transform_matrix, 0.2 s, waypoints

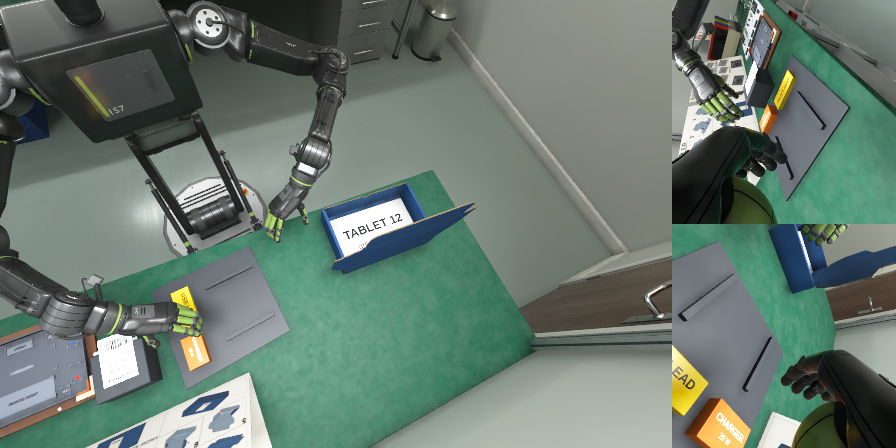R 590 -160 936, 49 -3 -87, 6 100 0, 80, tips 15 -1 124, 21 94 125, 4 94 126, -12 94 122, -27 96 106. L 483 197 951, 50 -4 -87, 6 100 -1, 76, tips 15 -1 125, 21 -92 125, 4 -93 125, -12 -93 122, -27 -95 107. Base. Camera 777 72 1740, -28 28 -92, 51 85 10
right matrix: -0.870 0.057 0.490 0.590 0.049 0.998 -0.028 -0.160 -0.491 0.000 -0.871 0.936; gripper: 0.080; thumb: 0.015 -0.001 0.124; index: 0.021 0.094 0.125; middle: 0.004 0.094 0.126; ring: -0.012 0.094 0.122; little: -0.027 0.096 0.106
left matrix: -0.864 0.064 0.500 0.483 0.053 0.998 -0.037 0.197 -0.501 -0.006 -0.865 0.951; gripper: 0.076; thumb: 0.015 -0.001 0.125; index: 0.021 -0.092 0.125; middle: 0.004 -0.093 0.125; ring: -0.012 -0.093 0.122; little: -0.027 -0.095 0.107
base: 0.000 0.000 0.000

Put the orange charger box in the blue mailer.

right matrix: -0.867 0.058 0.496 0.624 0.050 0.998 -0.030 -0.167 -0.497 -0.001 -0.868 0.915
left matrix: -0.863 0.064 0.500 0.482 0.053 0.998 -0.036 0.197 -0.502 -0.005 -0.865 0.951; thumb: 0.015 -0.001 0.124; little: -0.027 -0.094 0.107
